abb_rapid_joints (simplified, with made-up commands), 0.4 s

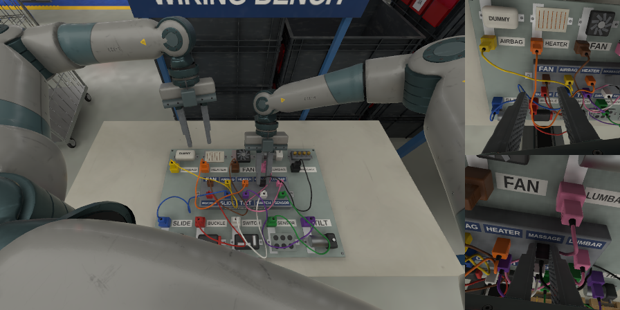R joints 92 2 -122 90 -55 75 55, 414 14 57, -52 -18 -83, 33 -95 0, 19. L joints 84 55 -82 127 -72 90 102, 406 224 204, -29 -17 -94, 51 -86 0, 45. Torso joints 796. Base. Head 19 57. Camera 120 24 646, 51 17 -84, 32 -95 0
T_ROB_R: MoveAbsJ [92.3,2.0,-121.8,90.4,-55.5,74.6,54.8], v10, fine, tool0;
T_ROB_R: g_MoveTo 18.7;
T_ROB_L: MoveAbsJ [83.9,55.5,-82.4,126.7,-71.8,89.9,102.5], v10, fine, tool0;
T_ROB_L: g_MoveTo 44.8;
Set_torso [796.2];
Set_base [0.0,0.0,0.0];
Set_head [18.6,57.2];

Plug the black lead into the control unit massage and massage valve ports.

T_ROB_R: MoveAbsJ [93.0,2.3,-121.9,91.9,-56.0,73.7,56.0], v20, fine, tool0;
T_ROB_R: g_MoveTo 0.0;
T_ROB_L: MoveAbsJ [84.0,55.5,-82.4,126.8,-71.7,90.0,102.6], v10, fine, tool0;
Set_torso [795.2];
Set_base [0.0,-0.1,0.0];
